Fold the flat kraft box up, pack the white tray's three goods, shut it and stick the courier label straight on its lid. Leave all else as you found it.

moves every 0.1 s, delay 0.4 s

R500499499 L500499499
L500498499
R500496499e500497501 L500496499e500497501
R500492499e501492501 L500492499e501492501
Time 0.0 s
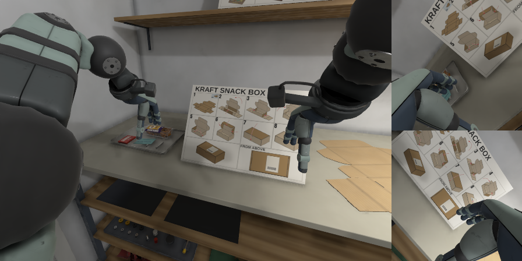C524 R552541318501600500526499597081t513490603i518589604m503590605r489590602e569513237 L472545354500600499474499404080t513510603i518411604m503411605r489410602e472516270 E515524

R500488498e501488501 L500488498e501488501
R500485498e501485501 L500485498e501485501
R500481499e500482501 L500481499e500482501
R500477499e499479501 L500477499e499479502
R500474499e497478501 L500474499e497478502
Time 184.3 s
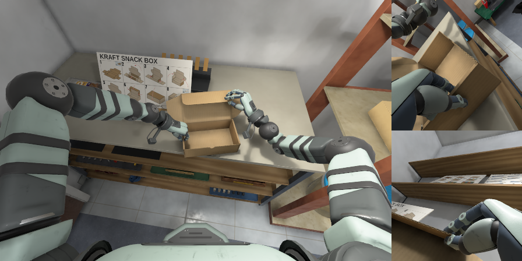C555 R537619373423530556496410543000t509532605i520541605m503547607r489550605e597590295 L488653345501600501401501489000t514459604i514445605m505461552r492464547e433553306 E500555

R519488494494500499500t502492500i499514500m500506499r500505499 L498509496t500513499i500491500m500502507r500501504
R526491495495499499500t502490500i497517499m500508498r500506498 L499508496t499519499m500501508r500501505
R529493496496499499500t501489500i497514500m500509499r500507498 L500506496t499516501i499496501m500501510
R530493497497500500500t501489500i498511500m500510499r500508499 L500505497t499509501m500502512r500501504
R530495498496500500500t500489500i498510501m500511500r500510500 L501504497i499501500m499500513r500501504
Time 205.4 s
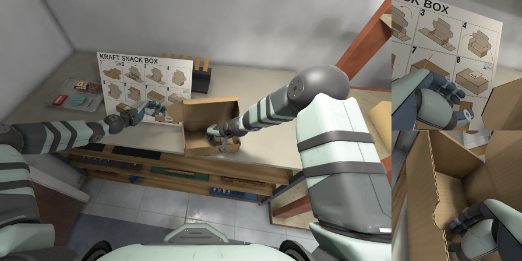C555 R524661349504600497428505569022t513521604i518555605m504557605r490558602e558551307 L470634369590542513514500401019t513477604i518445605m504445605r490444602e402571291 E500555

L510500475
Rm500504502 L509500482
Ri500511502 L505500492t500501501
hold
Rm500503502
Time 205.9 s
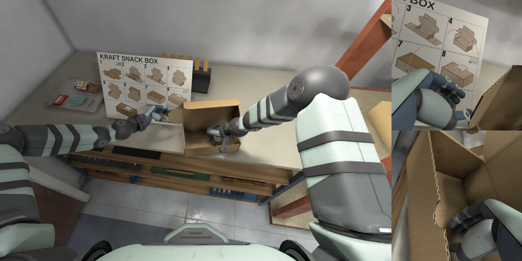C555 R525661349504600497428505569023t513521604i518556605m503558605r490558602e559551307 L477634361590543513515500401019t512476604i518445605m504445605r490444602e402571292 E500555

Ri500512501
Lt501502500
Rm500502501
L501501500t501503500
L501501500
L501501500
Ri501511502m500502502 Lt499503500
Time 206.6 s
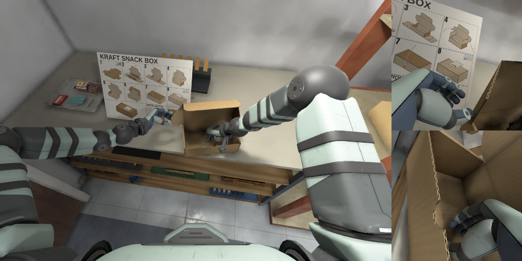C555 R525661349504600497428505569024t513521604i518557605m503558605r490558602e558551307 L479634358590543513514500401018t513476605i518445605m504445605r490444602e401571291 E500555

hold
Lt499505500i500497500m500497500r500498500
R501508497498500499500 L502500501t499509500i500494500m500494500r500494500
L503500503t499513500i500491500m500491500r500491500
R502508497 L504499503t499517500i500489500m500489500r500489500
L504499503t500520499i500488500m500489500r500489500
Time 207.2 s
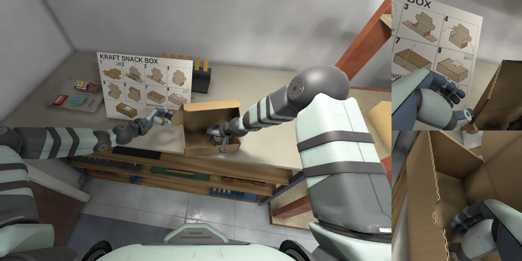C555 R524661349504600497428505569024t513521604i518557605m503558605r490558602e558551307 L479635358590542513514500401019t513477604i518445605m504445605r490444602e401571291 E500555

Rm500502501 L504499503t501521498i500488500m500488500r500489500
L504500503t501521497i500489500m500489500r500489500
L504500504t501518497i500490500m500490500r500490500
L504499504t501512498i500494500
L504499504t501504500
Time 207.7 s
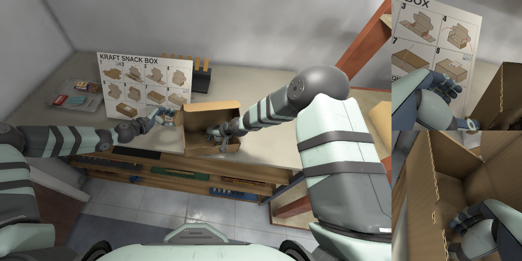C555 R524661349504600497428505569023t513521604i518557605m503558605r490558602e559551307 L480634359590543513514500401051t512495604i518431605m503431605r489431602e402571292 E500555

L505499504t501498501
L512499503t500489503
Ri500512501 L519497502t499488503
L525497505
L525497508
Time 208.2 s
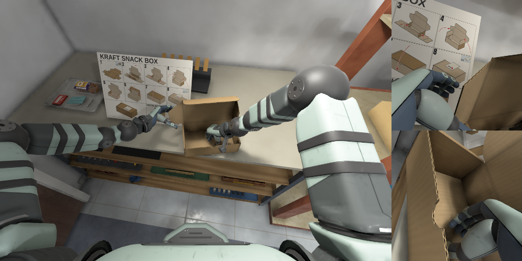C555 R524661349504600497428505569024t513521604i518557605m503558605r490558602e559551307 L482634361590542513514500401080t513515601i518420605m503420605r489419602e404571293 E500555

L516499505
L506499502t500499500
L501500500t500499500
hold
Rm501501501 L502501500t500501500i500502500m500502500r500501500
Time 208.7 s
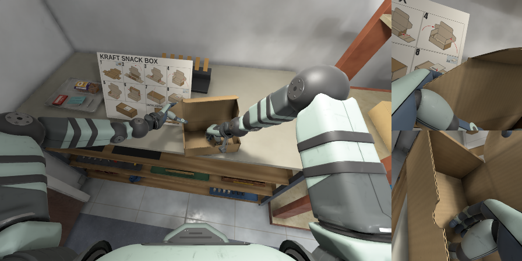C555 R524661349504600497428505569024t513521604i518558605m503558605r490558602e558551308 L491633364590542513514500401071t512503605i518420605m503420605r489419602e410571298 E500555

L504501500i500505500m500505500r500504500
Ri500511502 L507502501m500505500
L508503501i500505500m500505500r500504500
L509503501i500505500m500505500r500504500
Rm500500501 L509503501m500505500r500504500
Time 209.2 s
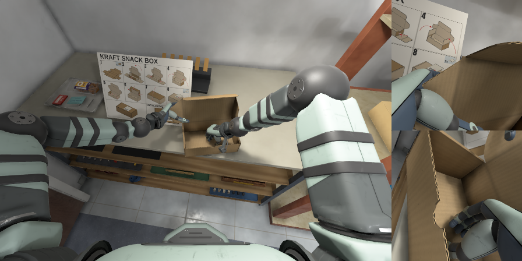C555 R525661349504600497428505569024t513521604i518558605m503558605r490558602e559551308 L493633364590542513514500401069t512503605i518421605m503420605r489419602e411571299 E500555

L509504501i500505500m500505500r500504500
L509505501i500505500m500505500r500505500
L509505501i500499500m500505500r500505500
Ri501511501m499500500 Li500499500m500505500r500505500
Lm500505500r500505500
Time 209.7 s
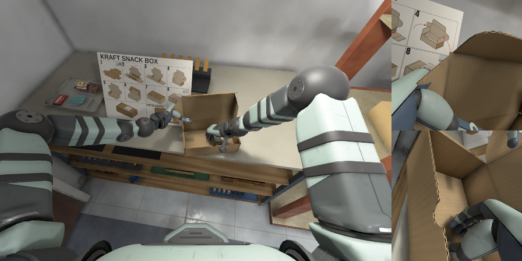C555 R525661349504600497428505569024t513521604i517558606m504558606r490558602e559551308 L497633365590542513515500401063t512503605i518428605m503428605r490426602e413572301 E500555

Lm500505500r500505500
Lt500499500m499500500r500504500
Ri502510501 Lt500492501i500505500m500501499
Lt500485502i500509500m500503499
Lt501483501i500511500m501505499
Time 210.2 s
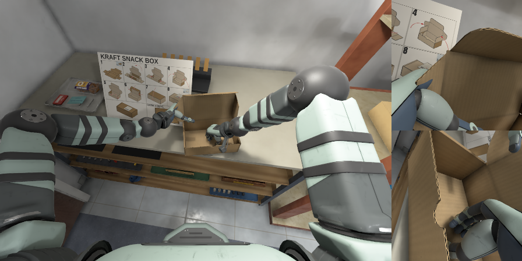C555 R525661349504600497428505569024t513521604i517558605m503557605r490558602e559551308 L498633365589543514515500401060t512504605i517427605m503435605r490433602e415572301 E500555

Ri502510502m500501501 Lt500488501m500506499
Lt500493499i500509499m500509498r500502500
Ri502510502m500502501
hold
hold
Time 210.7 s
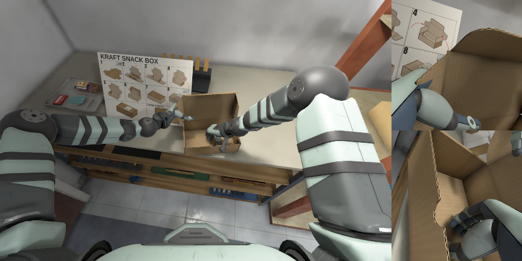C555 R525661349504600497428505569023t513521604i517558605m503557605r490558602e559551308 L498633365589543514516500401045t513492606i517432605m503436605r490436602e415572301 E500555

hold
Ri502509502
hold
hold
R501508496
hold
hold
hold
hold
Ri501509501m500501500
hold
Lt499500500
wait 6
L503504498i500503500m500503499
Ri501509501 L500504497i500501500m500501500
L497504496t500501500i500499500m500499500r500499500
L494504497
L492503497t500502500i500499500m500499500r500498500
